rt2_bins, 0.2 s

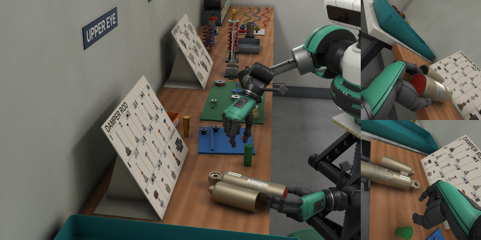R 545 41 108, 0 2 -100, 94 35 1, 21, tips 15 21 124, 16 70 125, 6 43 73, -10 41 65, -22 39 59. L 523 234 25, 69 -72 -4, -72 -70 -1, 49, tips 16 -12 125, 24 -76 125, 7 -74 126, -10 -43 56, -22 -42 51. Base. Camera 1161 1252 767, -30 -87 -40, -94 33 0

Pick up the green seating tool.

0 113 120 128 127 128 128 198 128 127 129 128 130 129 128 128 128 128 128 129 128 128 129 128 128 128 128 128 128 166 128 128 128 128 128 128 128 128 128 128 128 128 128 128 128 128 128 128
